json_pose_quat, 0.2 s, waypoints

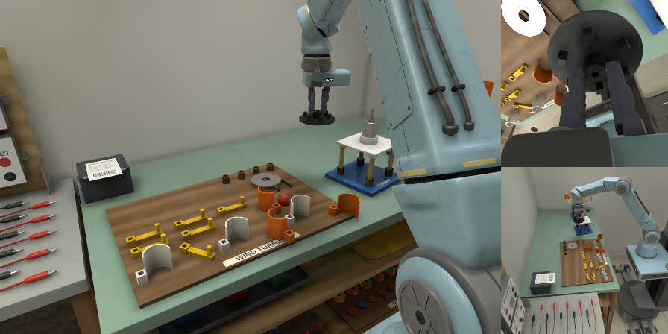R 571 -215 212, 1 0 -100, -42 -91 0, 19. Base. Camera -38 291 417, 80 -43 -42, -48 -87 -3
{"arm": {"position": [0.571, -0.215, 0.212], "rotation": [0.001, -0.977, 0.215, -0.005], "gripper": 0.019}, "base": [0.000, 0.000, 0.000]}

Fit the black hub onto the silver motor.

{"arm": {"position": [0.559, -0.250, 0.230], "rotation": [0.000, -0.981, 0.193, -0.001], "gripper": 0.010}}
